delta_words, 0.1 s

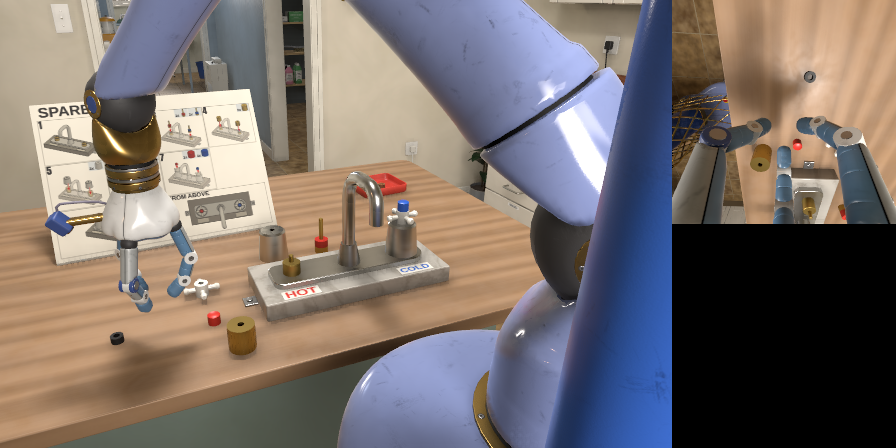R -246 358 580, -1 100 0, 9 0 100, 34, tips 0 -25 147, 22 12 147, -21 12 147. Base. Camera 1290, 0 41 91, 100 1 0

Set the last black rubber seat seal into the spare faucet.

R near 1 tipaway 0 close 1t500500500i500500500m500500500 B512518481
